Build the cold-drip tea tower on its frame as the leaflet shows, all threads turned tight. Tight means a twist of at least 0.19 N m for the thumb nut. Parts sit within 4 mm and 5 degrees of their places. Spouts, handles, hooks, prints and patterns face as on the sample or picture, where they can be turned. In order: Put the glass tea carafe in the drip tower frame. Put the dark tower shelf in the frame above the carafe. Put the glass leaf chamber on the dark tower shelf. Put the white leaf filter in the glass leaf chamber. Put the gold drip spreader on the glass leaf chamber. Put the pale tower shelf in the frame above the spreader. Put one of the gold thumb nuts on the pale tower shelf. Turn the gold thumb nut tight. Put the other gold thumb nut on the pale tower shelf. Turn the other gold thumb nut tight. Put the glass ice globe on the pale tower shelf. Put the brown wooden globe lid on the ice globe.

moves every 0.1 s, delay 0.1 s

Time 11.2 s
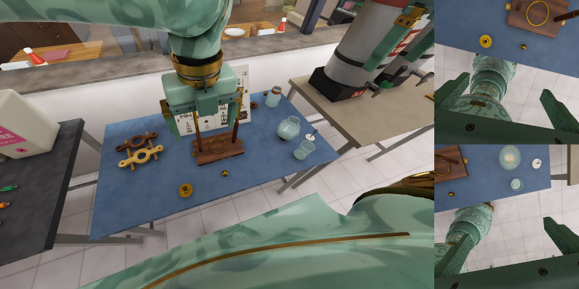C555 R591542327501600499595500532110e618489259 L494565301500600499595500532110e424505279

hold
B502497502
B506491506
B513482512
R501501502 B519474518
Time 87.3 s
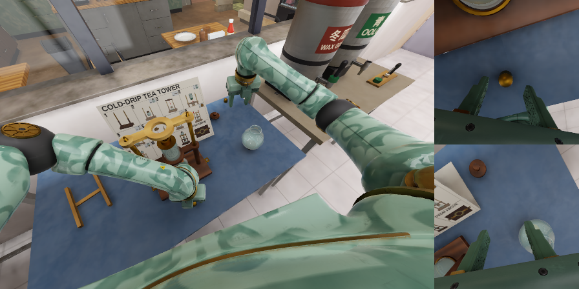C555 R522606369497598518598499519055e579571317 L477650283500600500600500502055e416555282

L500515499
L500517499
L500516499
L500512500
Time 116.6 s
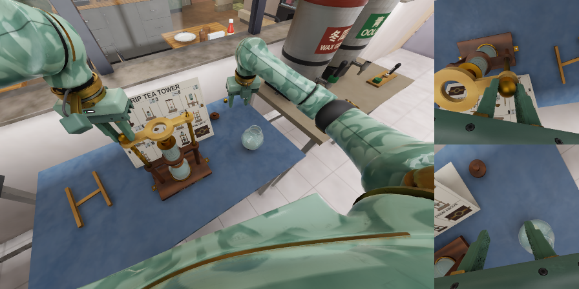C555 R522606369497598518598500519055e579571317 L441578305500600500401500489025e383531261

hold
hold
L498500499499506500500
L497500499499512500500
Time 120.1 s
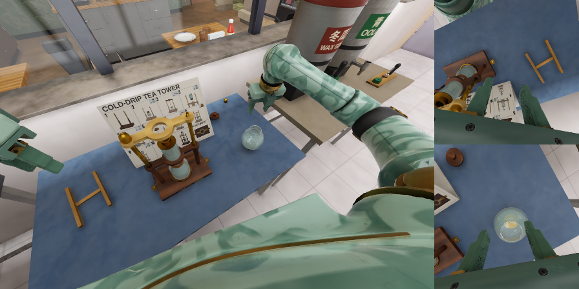C555 R541606360497598518598500519055e599569308 L415568278500600501400500507046e366530225

L477506469499500500533
L485502479
L493500489
L497500496
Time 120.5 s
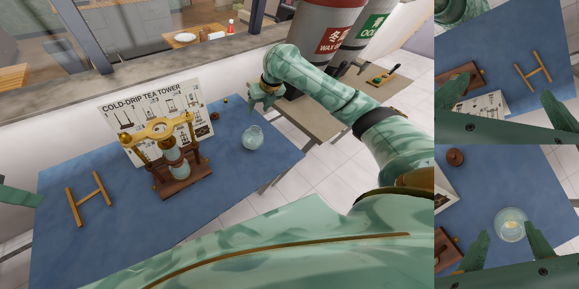C555 R541606360497598518598499519055e599569308 L405570265500600501400500507110e365533206

hold
hold
hold
B500496505
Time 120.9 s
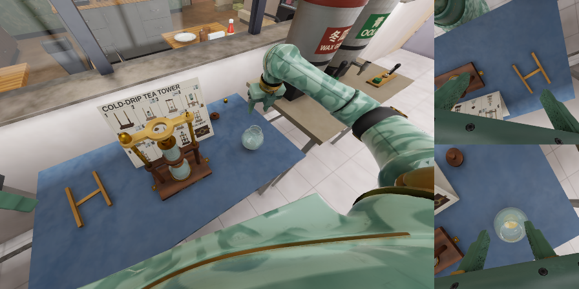C555 R541606360497598518598499519055e599569308 L404571264500600501400500507110e365533205

B499489513
B499481522
B499474530
B499467539
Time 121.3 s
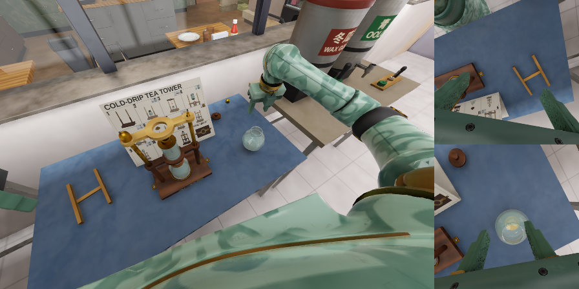C555 R541606360497598518598499519055e599569308 L404571264500600501400500507110e365533205

L501500500 B498461547
B498455553
B499450558
B499447563
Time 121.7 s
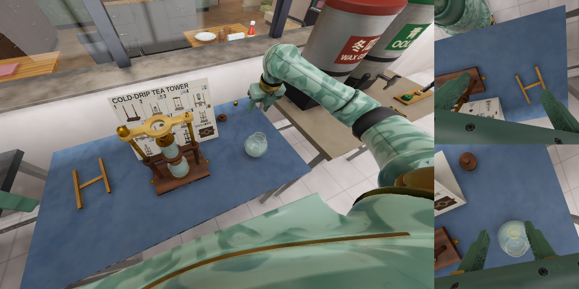C555 R541606360497598518598499519055e599569308 L404571264500600501400500507110e365533205

B499444566
B499443567
B499442568
B499444567
